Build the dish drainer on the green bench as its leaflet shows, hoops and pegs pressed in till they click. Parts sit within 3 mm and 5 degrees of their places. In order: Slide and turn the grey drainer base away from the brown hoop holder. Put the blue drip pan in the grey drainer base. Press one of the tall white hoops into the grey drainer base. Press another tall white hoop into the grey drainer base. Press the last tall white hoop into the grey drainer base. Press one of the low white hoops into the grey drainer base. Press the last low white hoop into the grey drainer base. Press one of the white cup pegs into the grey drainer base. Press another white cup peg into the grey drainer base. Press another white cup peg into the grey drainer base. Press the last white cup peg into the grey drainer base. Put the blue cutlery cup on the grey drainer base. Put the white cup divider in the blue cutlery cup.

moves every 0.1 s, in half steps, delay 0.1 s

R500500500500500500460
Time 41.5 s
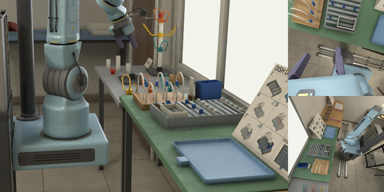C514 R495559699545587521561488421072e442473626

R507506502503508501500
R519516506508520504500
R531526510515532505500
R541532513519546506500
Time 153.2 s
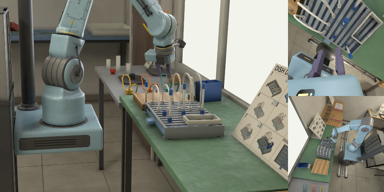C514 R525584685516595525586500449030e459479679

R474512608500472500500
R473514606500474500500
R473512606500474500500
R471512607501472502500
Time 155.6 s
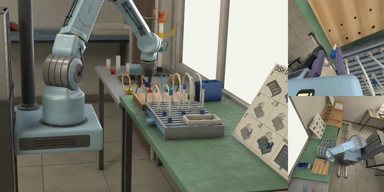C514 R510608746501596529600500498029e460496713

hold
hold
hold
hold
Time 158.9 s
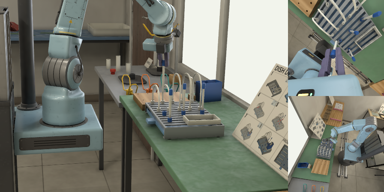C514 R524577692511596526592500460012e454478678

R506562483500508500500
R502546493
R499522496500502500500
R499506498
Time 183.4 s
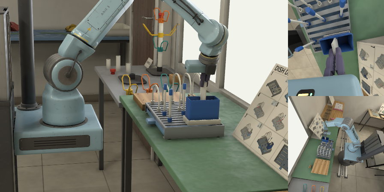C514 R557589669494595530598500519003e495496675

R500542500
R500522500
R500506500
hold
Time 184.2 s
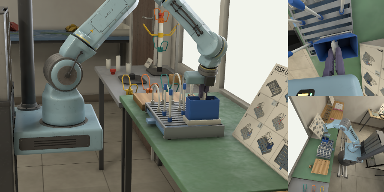C514 R557598669495595530598500518009e499500676

hold
R502496499
R504494500
R505484502
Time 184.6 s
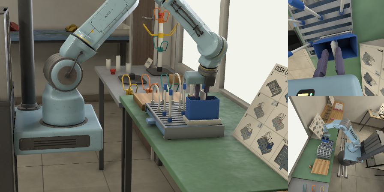C514 R557598668494595530598500518020e500500676

R503468501
R500450500500500500540
R498432501
R491426499
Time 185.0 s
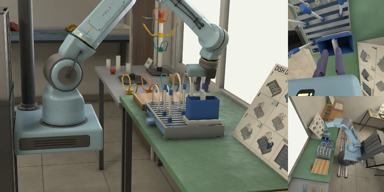C514 R558591669495595530598500518020e497497675

R476432494
R457442488
R437448485
R425452483e424456483
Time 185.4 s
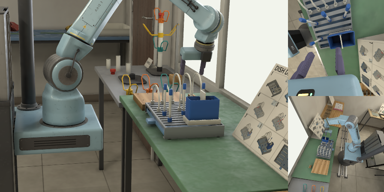C514 R553576667495595530598500518060e487489672

R425454481
R435462486498500501500
R453472489
R473484495
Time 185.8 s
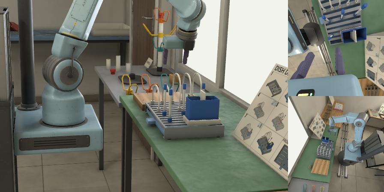C514 R536566664495595530598499518060e470480668

R488494496
hold
hold
hold
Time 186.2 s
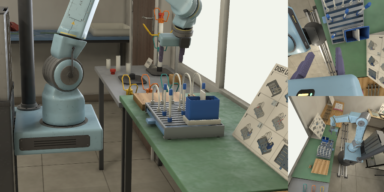C514 R533565663495595530598500518060e466479666

hold
hold
hold
hold
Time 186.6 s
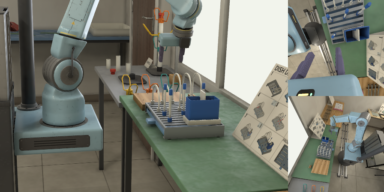C514 R533565663495595530598500518060e466479666

hold
hold
hold
hold
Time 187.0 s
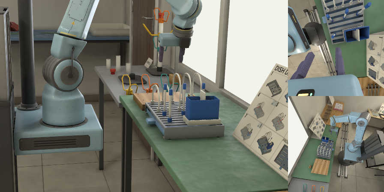C514 R533565663495595530598500518060e466479666

done
